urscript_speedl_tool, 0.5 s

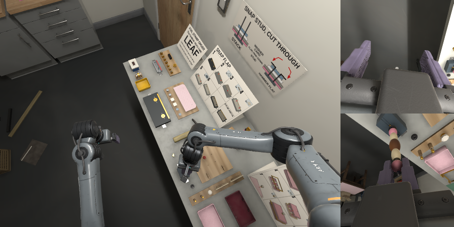R 80 866 31, -5 94 -32, 98 -1 -18, 19. L -300 779 157, 0 100 0, 99 0 17, 94. Base. Camera 1043, 0 93 36, 100 0 0

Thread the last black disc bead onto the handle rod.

speedl(in_tool([-0.009, 0.000, -0.024, 0.00, 0.00, 0.00]), a=5) # right
rq_move(146) # right
speedl(in_tool([0.000, 0.000, 0.000, 0.00, 0.00, 0.00]), a=5) # left
rq_move(0) # left
set_base([0.000, 0.000, 0.000])
